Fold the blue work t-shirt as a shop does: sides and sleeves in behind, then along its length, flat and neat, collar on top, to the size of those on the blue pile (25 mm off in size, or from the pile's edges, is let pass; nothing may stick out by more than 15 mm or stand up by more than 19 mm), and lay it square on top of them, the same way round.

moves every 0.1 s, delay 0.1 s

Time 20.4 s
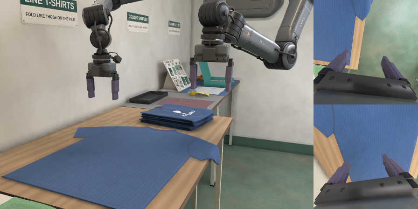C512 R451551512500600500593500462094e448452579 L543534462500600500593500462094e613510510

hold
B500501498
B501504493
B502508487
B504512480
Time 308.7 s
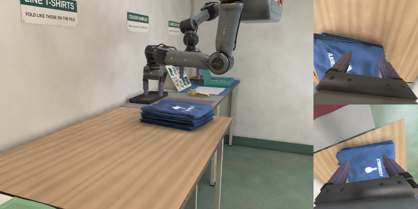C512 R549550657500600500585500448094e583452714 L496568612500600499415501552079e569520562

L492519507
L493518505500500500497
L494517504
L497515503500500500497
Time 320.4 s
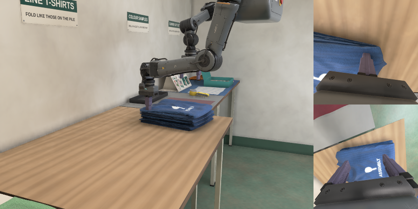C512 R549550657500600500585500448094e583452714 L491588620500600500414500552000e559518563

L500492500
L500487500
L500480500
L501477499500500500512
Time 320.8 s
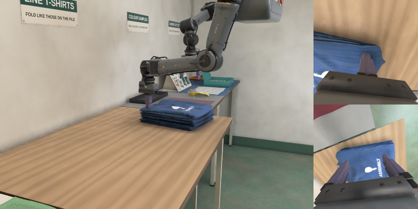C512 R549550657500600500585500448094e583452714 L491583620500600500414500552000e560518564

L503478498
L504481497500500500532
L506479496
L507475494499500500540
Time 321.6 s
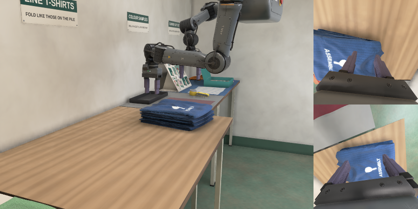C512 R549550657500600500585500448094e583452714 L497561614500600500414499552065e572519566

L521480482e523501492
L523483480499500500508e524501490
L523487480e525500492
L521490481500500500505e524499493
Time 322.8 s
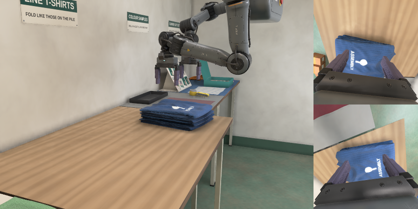C512 R549550657500600500585500448094e583452714 L514550599500600500414500552093e591519560

hold
hold
hold
hold
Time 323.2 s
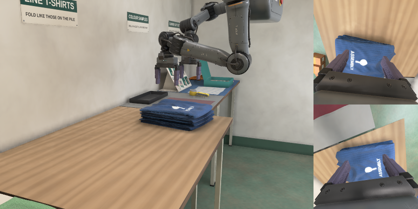C512 R549550657500600500585500448094e583452714 L514550599500600500414500552093e591519560

hold
hold
hold
hold
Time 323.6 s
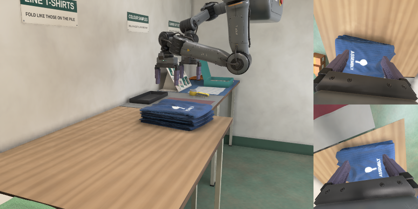C512 R549550657500600500585500448094e583452714 L514550599500600500414500552093e591519560

done
